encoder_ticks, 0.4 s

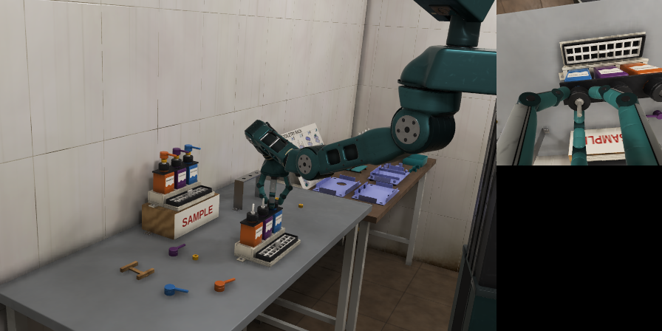R joints 37 57 47 -41 -109 -88, 480 -385 139, 0 0 -100, 77 63 0, 35, tips 0 -26 153, 23 13 153, -21 12 153. Torso joints 717. Base. Camera 155 1141 702, 25 -93 -28, -96 -28 6
2467,2694,2578,1579,808,1046,35,0,-26,153,23,13,153,-21,12,153,717,0,0,2048

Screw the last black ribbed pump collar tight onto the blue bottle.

2482,2544,2895,1701,1018,505,38,0,-27,153,24,14,153,-23,13,153,717,0,0,2048
